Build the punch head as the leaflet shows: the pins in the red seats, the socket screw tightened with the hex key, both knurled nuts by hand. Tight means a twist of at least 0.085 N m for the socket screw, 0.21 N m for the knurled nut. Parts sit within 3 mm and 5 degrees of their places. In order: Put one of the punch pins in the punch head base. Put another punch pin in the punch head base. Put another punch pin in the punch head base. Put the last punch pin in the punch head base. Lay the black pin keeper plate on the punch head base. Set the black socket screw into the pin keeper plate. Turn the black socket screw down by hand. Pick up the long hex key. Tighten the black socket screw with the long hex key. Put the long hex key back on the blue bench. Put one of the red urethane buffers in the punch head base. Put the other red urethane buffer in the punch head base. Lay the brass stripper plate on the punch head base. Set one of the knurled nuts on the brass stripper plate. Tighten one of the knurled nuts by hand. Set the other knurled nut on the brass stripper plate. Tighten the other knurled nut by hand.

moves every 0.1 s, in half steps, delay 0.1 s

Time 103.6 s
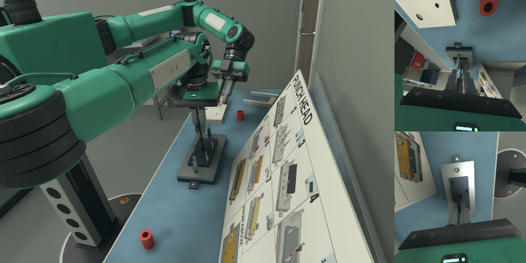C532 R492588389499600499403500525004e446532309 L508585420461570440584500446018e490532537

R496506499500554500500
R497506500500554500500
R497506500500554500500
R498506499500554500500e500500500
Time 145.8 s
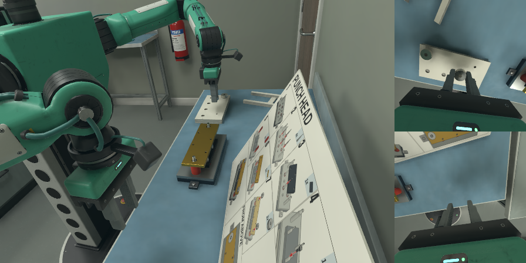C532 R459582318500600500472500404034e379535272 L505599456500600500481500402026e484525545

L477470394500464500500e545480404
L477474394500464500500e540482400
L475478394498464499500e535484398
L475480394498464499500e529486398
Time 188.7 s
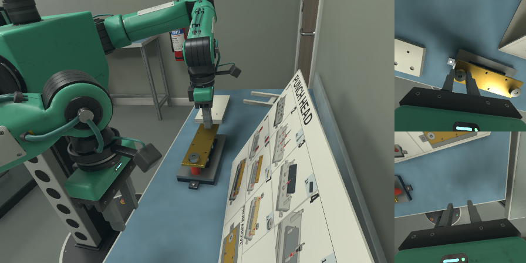C532 R459582318500600500473500404034e379535272 L497596407501600498479499402027e500526500

L497504503501622498500e501508498
L497504503501622498500
L497504503501622498500
L497504503501622498500e501510496
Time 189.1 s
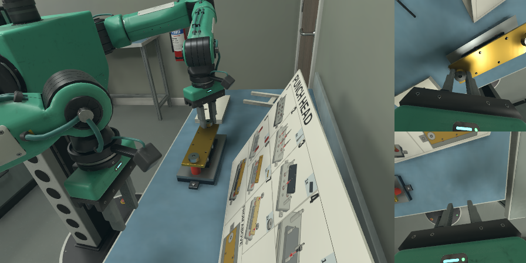C532 R459582318500600500473500404034e379535272 L497596407501600498417500444026e500527500

L497504503501622498500
L497504503501622498500e501504493
L497504503501622498500
L497504503501622498500
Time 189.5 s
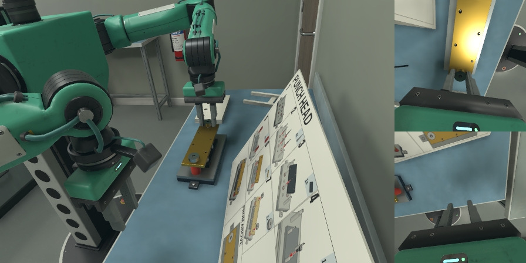C532 R459582318500600500473500404034e379535272 L497596407500600498404501527026e500528501

L497504503501622498500e501508498
L497504503500622497500
L497504503500622497500e500502500
L497504503501622498500
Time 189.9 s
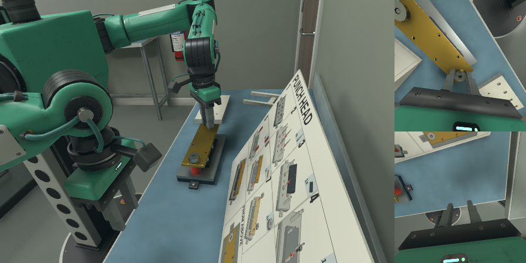C532 R459582318500600500473500404034e379535272 L497596407501600499469501595026e500529500

L497504503500622500500
L497504503500622500500e500504503
L497504503500622500500
L497504503500622500500
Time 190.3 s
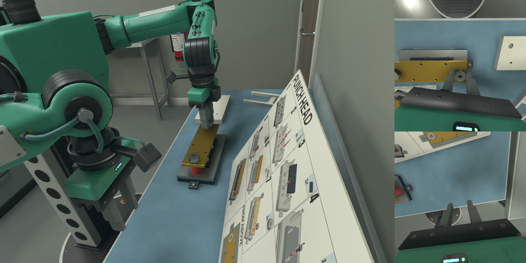C532 R459582318500600500473500404034e379535272 L497596407501600499553501585026e500530501

L499504504500614500500e500508503
L497504503500574500500
hold
hold
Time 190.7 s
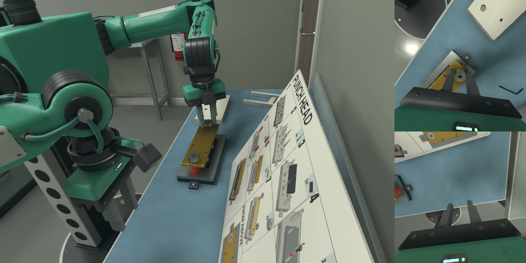C532 R459583318500600500473500404034e379536272 L497596407501600498596500530026e500530501

hold
L499498502
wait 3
L497500503500498500510
L497502503500488500508
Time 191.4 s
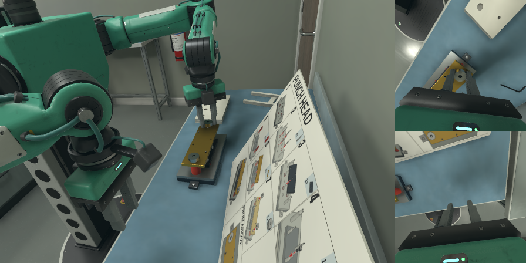C532 R459582318500600500473500404034e379536272 L497596407500600498597500525028e500530501

L497502503500448500500
L497500503500408500500
L497498503500388500500e500494497
L499498502500384500500
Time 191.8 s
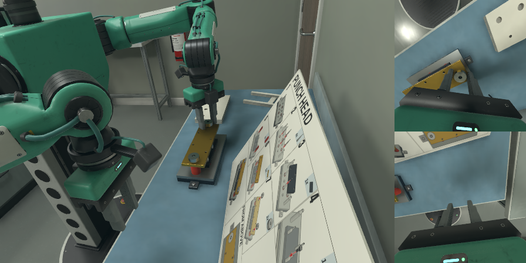C532 R459582318500600500473500404034e379536272 L497597407501600499576500565034e500531501

L499498502500384500500
L499500502500384500500e501500496
L500498503500384500500
L499498502500382500500e500492497
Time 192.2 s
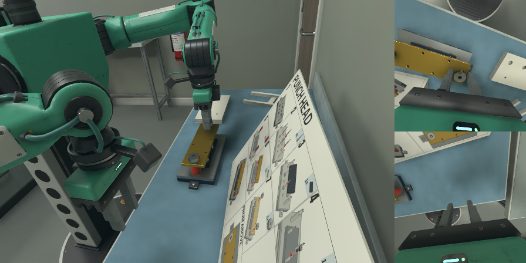C532 R459582318500600500473500404034e379536272 L497597407501600499502501600034e500530501

L497500503500382500500
L499498502498384499500
L499498502497384500500e500498497
L500498503499384502500
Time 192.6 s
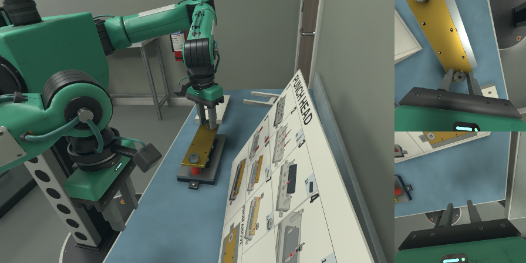C532 R459582317500600500473500404034e379536272 L497597407501600499426502568034e500529500

L500498503499384502500e500494497
L499498502500384500500
L499498502500382500500
L497498503499382502500e500496497
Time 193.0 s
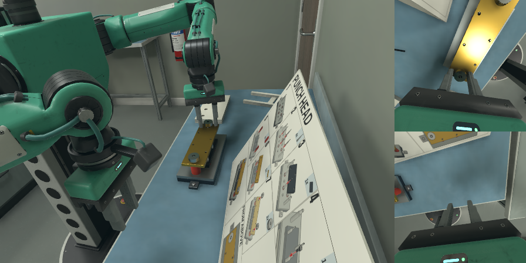C532 R459582318500600500473500404034e379535272 L497597407501600499400501500034e500527500

L499498504499384502500
L499498504500384500500e498488499
L500500503500384500500
L499498502498384499500
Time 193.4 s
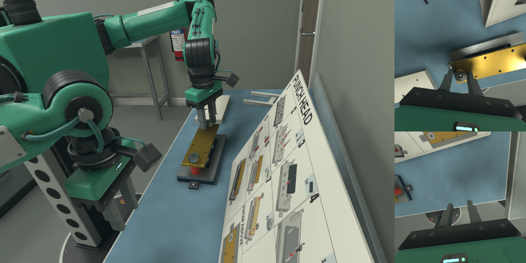C532 R459583318500600500473500404034e379536272 L497597407501600499442500419034e500526500

L499496502497384500500e500496500
L497498503499384502500
L499498504499384502500e500494497
L497500503500386500500
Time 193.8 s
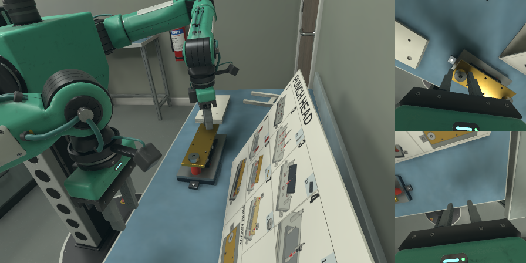C532 R459582318500600500473500404034e379535272 L497597407501600499522499403034e500524500

L499498502500408500500
L497498503500434500482e498492499
L497498503498462499500
L497498503500490500500
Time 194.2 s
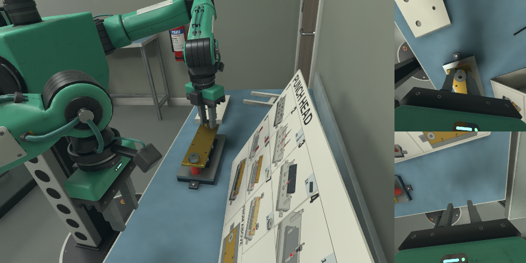C532 R459583317500600500473500404034e379536272 L497597407501600499574499432027e499523499

L497498503500544500500
L497498503498594499500
L497498503500618500500e502510501
L497498503500624500500
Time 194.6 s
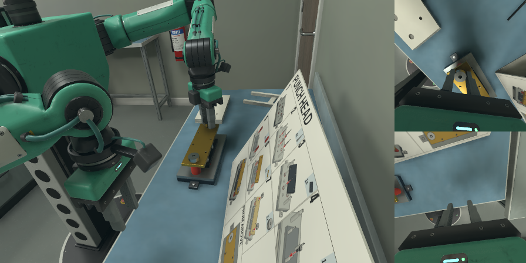C532 R459582317500600500473500404034e379536272 L497597407501600499541499409027e499524500

L497498503500624500500e501508498
L497498503501624498500
L497498503501624498500e501506498
L497498503500624500500
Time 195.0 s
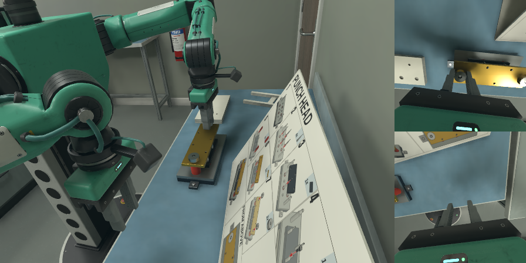C532 R459582317500600500473500404034e379536272 L497597407501600499455499411027e500525500

L497498503501624498500
L497498503501626498500e501508498
L496498505501624498500
L496498505501624498500e501506498
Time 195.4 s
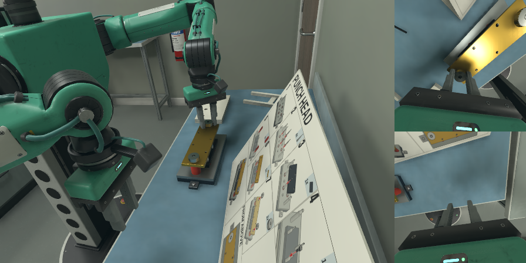C532 R459582318500600500473500404034e379536272 L497597407501600498402500479027e500527500

L496498505501624498500
L496498505501624498500e500500497
L498498506500624497500
L499498504500624497500
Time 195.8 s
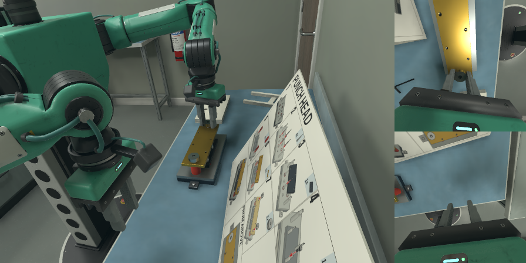C532 R459583318500600500473500404034e379536272 L497597407500600499416501554027e500528500

L499498504500624497500e501506496
L499498504500624497500
L499498504500624497500e500500500
L499498504501622498500
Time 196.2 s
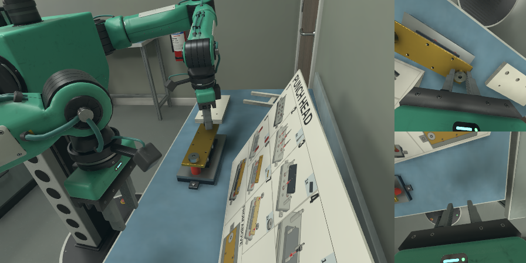C532 R459582318500600500473500404034e379536272 L497597407501600499501501600027e500529500

L499498504501622498500
L499498504500622500500e500504500
L499498504500624500500
L499498504501616498500
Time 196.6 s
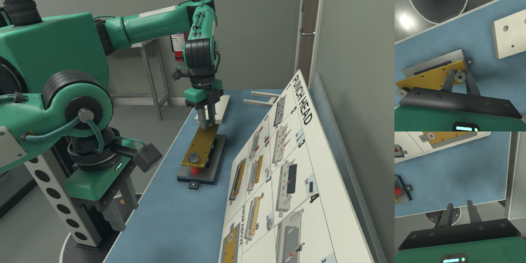C532 R459583318500600500473500404034e379536272 L497597407500600499571501571027e500530501

L497498503501574498500
hold
L497498503
L497498503500500500500
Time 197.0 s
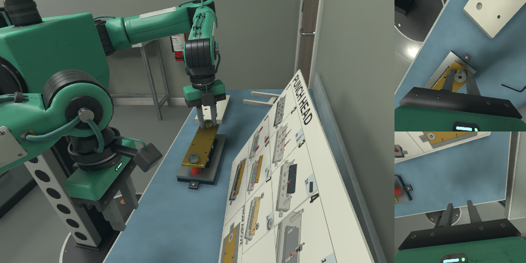C532 R459582318500600500473500404034e379536272 L497597407500600499597500523027e500531501

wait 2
L497498503500496500510
L497498503498486499507e500492497
L497498503498448499500
L499498502500408500500
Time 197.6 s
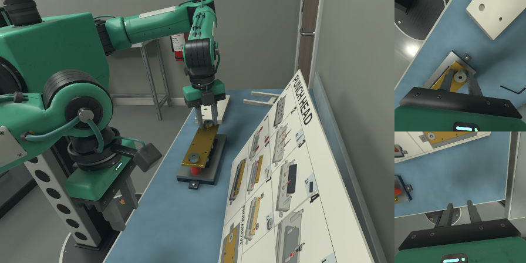C532 R459582318500600500473500404034e379536272 L497597407501600498595500531034e500531501

L499498502500388500500e501500493
L499498502500384500500
L499498502499384502500e500496497
L499498502499382502500
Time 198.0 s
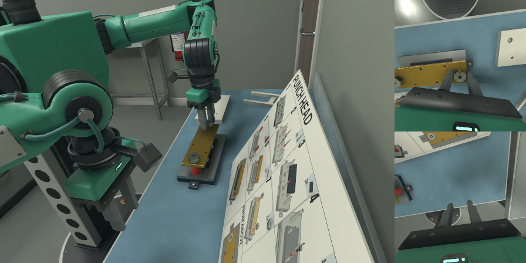C532 R459582318500600500473500404034e379535272 L497597407501600499544501590034e500530501

L499496502500382500500
L499498502500384500500e500492497
L499500502500384500500
L499498502500384500500
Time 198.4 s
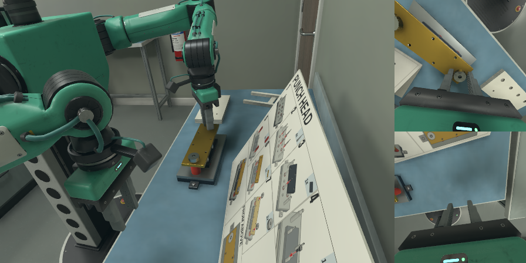C532 R459582318500600500473500404034e379536272 L497597407501600499472501596034e500529500

L497498503500384500500e500496497
L500498503499384502500
L499498502497382500500
L499498502498382499500e500492497
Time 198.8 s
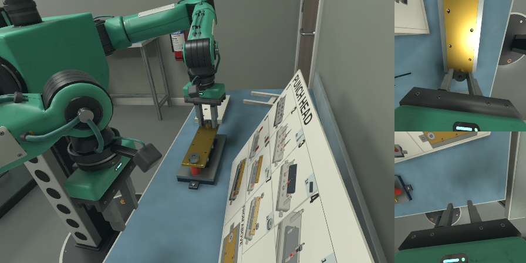C532 R459582318500600500473500404034e379536272 L497597407501600499406501533034e500528500

L497498503500384500500
L499496502499384502500
L500498503499384502500e500498497
L500498503499384502500
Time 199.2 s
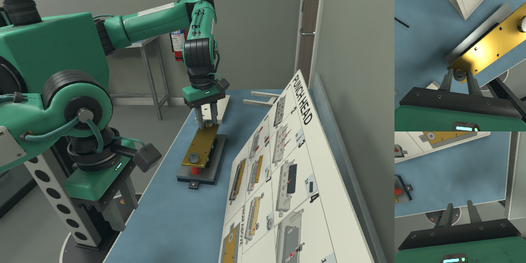C532 R459582318500600500473500404034e379536272 L497597407501600499413500451034e500527500

L499498504500384500500e500494497
L499498504500382500500
L499498502499382502500e500494497
L499500502497384500500
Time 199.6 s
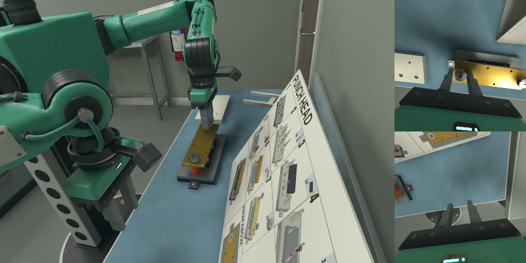C532 R459582318500600500473500404034e379536272 L497597407501600499480499402034e500525500

L499498502498384499500e498488499
L497498503500388500500
L497496503499408502500
L497498503499434502483
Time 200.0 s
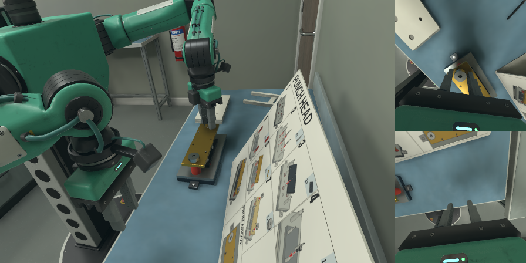C532 R459582318500600500473500404034e379536272 L497597407501600499557499418034e499523500

L499498504500462500500
L499500502500490500500
L497500503500544500500e500498497
L497500503501592498500
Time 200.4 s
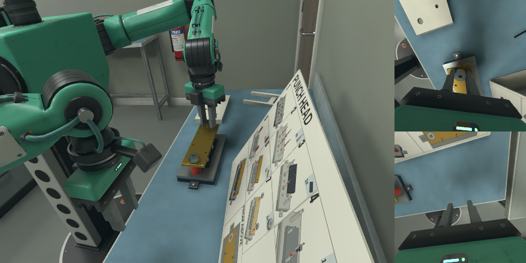C532 R459582317500600500473500404034e379536272 L497597407501600499574499433026e499523500

L497500503501618498500
L497500503500624500500e502510501
L497500503500624500500
L497500503501624498500
